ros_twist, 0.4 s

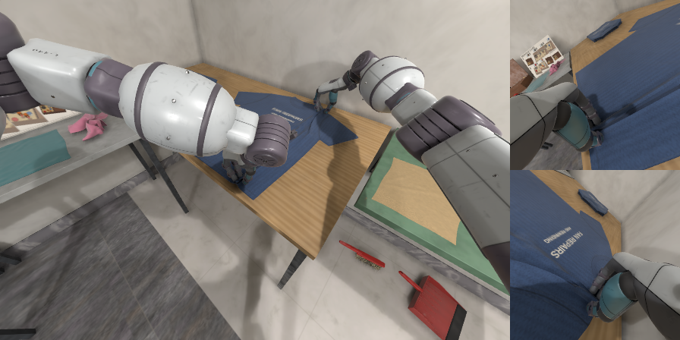R 1053 -392 22, 10 -7 -99, 70 72 2, 16, tips 21 37 153, 29 75 155, 6 71 154. L 621 24 22, 1 1 -100, -70 -72 -1, 16, tips 21 -37 154, 30 -73 155, 6 -74 155. Base. Head -3 48. Camera 252 -4 461, 67 -4 -74, -5 -100 0

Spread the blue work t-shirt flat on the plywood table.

right_twist: {linear: {x: 0.000, y: 0.000, z: 0.000}, angular: {x: 0.00, y: 0.00, z: 0.00}}
right_gripper: {position: 0.001}
right_thumb: {thumb_x: 0.001, thumb_y: 0.015, thumb_z: 0.000}
right_index: {index_x: 0.000, index_y: -0.018, index_z: 0.001}
right_middle: {middle_x: 0.000, middle_y: -0.015, middle_z: 0.000}
left_twist: {linear: {x: 0.002, y: 0.000, z: 0.000}, angular: {x: 0.00, y: -0.01, z: 0.00}}
left_gripper: {position: 0.000}
left_thumb: {thumb_x: 0.000, thumb_y: -0.011, thumb_z: 0.001}
left_index: {index_x: 0.000, index_y: 0.016, index_z: 0.002}
left_middle: {middle_x: 0.000, middle_y: 0.014, middle_z: 0.000}
cmd_vel: {linear: {x: 0.000, y: 0.000}, angular: {z: 0.000}}
head: {pan: 0.00, tilt: 0.00}
